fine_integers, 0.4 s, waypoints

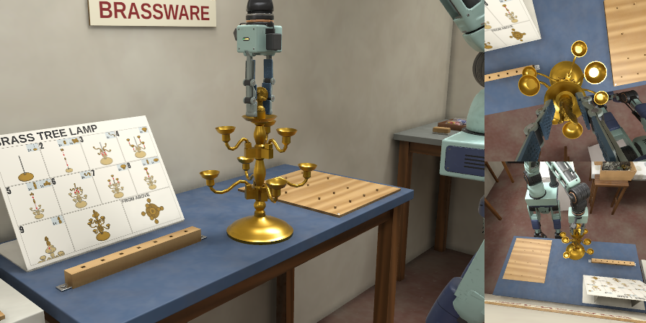R 471 324 303, 0 2 -100, -2 -100 -2, 44. Base. Camera -263 1295 460, 61 -76 -23, -78 -63 -1
47095,32379,30344,-31239,387,61,4426,0,0,0

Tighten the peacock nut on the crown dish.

47105,32383,33116,-31247,346,60,4485,-4,23,0
